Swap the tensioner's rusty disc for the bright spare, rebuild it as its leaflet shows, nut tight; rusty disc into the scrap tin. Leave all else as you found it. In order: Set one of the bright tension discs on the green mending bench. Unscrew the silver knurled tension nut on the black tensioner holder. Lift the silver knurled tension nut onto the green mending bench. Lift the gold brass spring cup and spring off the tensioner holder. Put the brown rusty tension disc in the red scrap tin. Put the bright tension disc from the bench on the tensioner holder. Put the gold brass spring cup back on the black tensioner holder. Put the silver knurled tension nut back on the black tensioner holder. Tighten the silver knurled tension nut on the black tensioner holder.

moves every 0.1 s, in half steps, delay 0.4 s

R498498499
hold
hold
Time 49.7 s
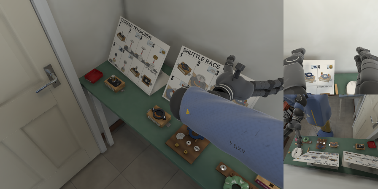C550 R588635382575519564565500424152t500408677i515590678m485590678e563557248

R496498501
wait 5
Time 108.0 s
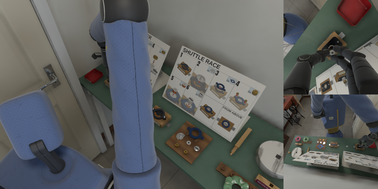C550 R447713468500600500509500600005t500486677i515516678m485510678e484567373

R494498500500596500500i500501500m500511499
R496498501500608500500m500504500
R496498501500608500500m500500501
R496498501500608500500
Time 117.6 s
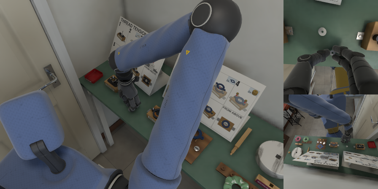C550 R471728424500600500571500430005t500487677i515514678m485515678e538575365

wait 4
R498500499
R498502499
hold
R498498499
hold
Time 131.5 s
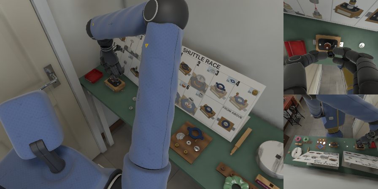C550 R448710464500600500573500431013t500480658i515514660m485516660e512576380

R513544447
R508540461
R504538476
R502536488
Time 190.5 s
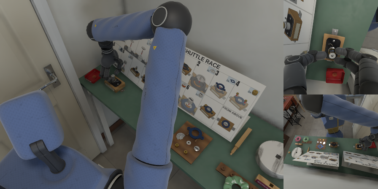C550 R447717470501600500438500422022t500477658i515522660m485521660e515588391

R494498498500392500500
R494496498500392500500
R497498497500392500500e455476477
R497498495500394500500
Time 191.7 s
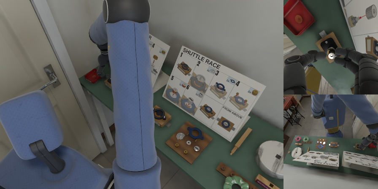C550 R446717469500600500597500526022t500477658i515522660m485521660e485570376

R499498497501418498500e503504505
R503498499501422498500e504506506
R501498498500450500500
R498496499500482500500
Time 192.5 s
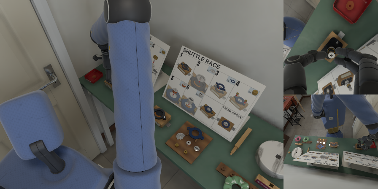C550 R447717469500600500514500599022t500477658i515522660m485521660e486570376

hold
R497500497500502500500t500505500i500495500m500495500
R495500496500504500500
R497498497500504500500i500495500m500495500
R499498497500504500500t500503500i500495500m500495500
R499498497500506500500t500503500i500495500m500495500
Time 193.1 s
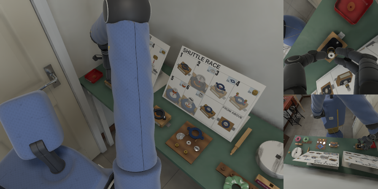C550 R447717469500600500513500599022t500477658i515522660m485521660e486569376

R498498499500510500500t500503500i500495500m500495500
R498498499500520500500t500504500i500500499m500501500
R497498497500536500500t500500499i500499499m500499499
R496498499500566500500t500502498i500498498m500498498
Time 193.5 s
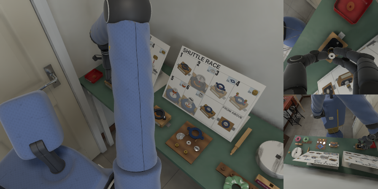C550 R446718469500600500516500599011t500482659i515516660m485515660e486570376

R497498501500594500500t500503497i500496498m500495497
R496498501500604500500
R496496501500606500500t500504498i500496499m500495498
R497496501500608500500i500497499
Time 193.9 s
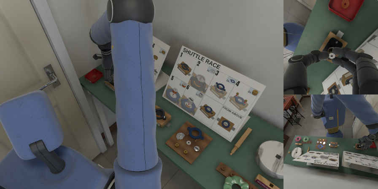C550 R446718469500600500532500595007t500484659i515514660m485515661e489570377

R497496501501606498500
R497496501501608498500e533532527
R497496501500608500500
R499496502500604500500
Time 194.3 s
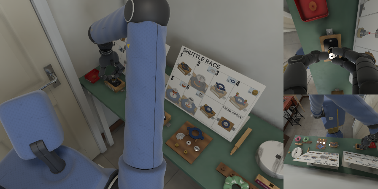C550 R446718469500600500588501547006t500484658i515512660m485513659e500576382

R501498503500604500500e532536525
R501496503500602500500
R502496501501602498500
R502498501501600498500
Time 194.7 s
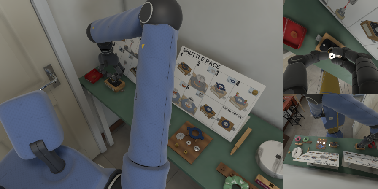C550 R446718470500600500595500468005t500484658i515512660m485513660e509583387

R502496501500602500500e529536522
R503496499500604500500
R503498497500604500500
R503498499500600500500e523536520
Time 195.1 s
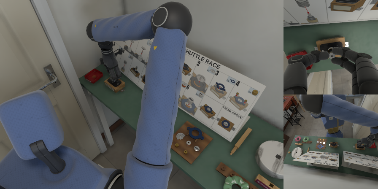C550 R446718470500600500545500411005t500484658i515512660m485513660e517590392

R503496497500596500500
R501496496500598500500
R501496496500598500500e516534516
R502498494500598500500
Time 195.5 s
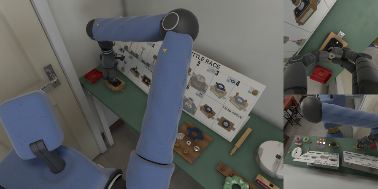C550 R447718470500600500468500405005t500484658i515512660m485513660e524598396

R500496494500596500500
R499498496500598500500e512530514
R497498495500596500500
R497496495500596500500
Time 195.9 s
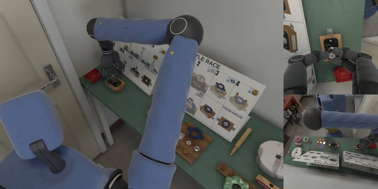C550 R447718470500600500412500452005t500485658i515512660m485513660e528605400

R497496495500592500500e508528513
R497496495500586500500
R497496497500586500500e498496499
R497498497500586500500e495490496
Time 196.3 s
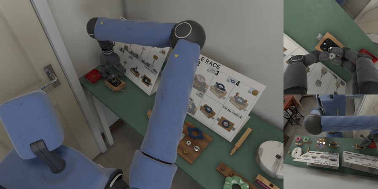C550 R447718469500600500403500524005t500485658i515512660m485513660e532612402

R495496496500586500500
R496498499500590500500i500495498m500494497e505524510
R496498499502594501500
R496496499502570501500i500496498m500495498
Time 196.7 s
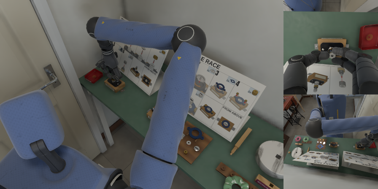C550 R447718469500600500440500580005t500485658i515513660m485513660e533615404

R499496497500532500500
R499496497t500504498
hold
Rm500496498
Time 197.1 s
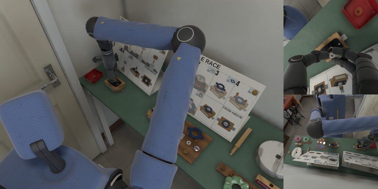C550 R446718469500600500504500600005t500485658i515512660m485512660e533618405

R499498497500496500500t500502499i500498499m500498499e499492497
Rt500499500i500501500m500501500e496482492
R499498497500492500500t500498500i500502500m500502500e495478490
R498498499500488500500t500497500i500503500m500503500e495478490
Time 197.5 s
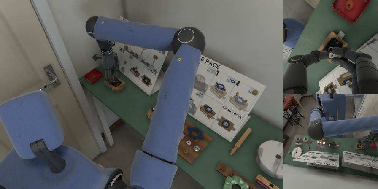C550 R446718469500600500519500598005t500485658i515512660m485512660e534620406

R498498499500480500500t500496500i500504500m500504500
R499498497500468500500t500494500i500508500m500508500e504506501
R501498498500448500500
R500498500500422500500i500504500
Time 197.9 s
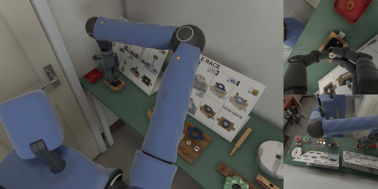C550 R446718469500600500516500599007t500484658i515514660m485513660e532616404

R498498499500406500500e491474489
R498498499500404500500
R500498500500402500500
R500498500500402500500e487472487
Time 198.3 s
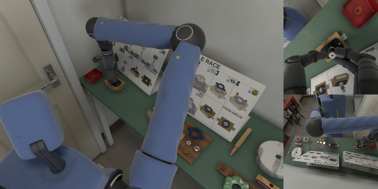C550 R447718468500600500491500600020t500478658i515521660m485520660e532615404

R501498503500402500500
R499496502500404500500
R497498501500402500500e479470487
R497498501500402500500
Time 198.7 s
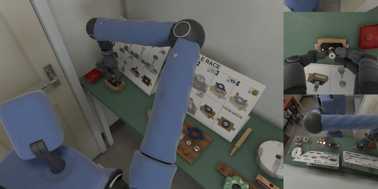C550 R447718469500600500427500569022t500477658i515522660m485522660e530609401

R496496501500404500500
R497498503500402500500e475470486
R497498503500400500500
R495496503500398500500
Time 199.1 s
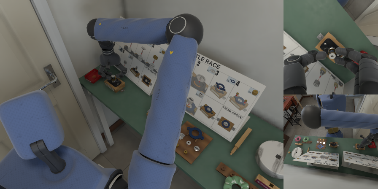C550 R448718469500600500400500501022t500477658i515522660m485522660e527602398

R496498501500398500500e468468483
R496498501502398501500
R496496499502398501500
R496498499500398500500e462470481
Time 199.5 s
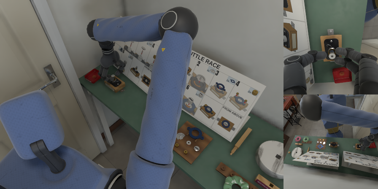C550 R447718470500600499426500432022t500477658i515522660m485522660e521594394

R494498498500396500500
R492498498500394500500
R494498498500392500500
R497498497500394500500e456470480
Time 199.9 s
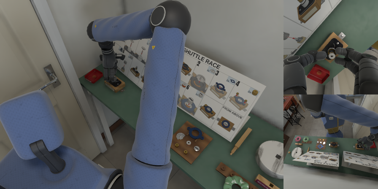C550 R447718470500600500495500400022t500477658i515522660m485522660e514587390

R497496497500394500500
R495496496500394500500
R497498495500394500500
R499498496500392500500e452478478
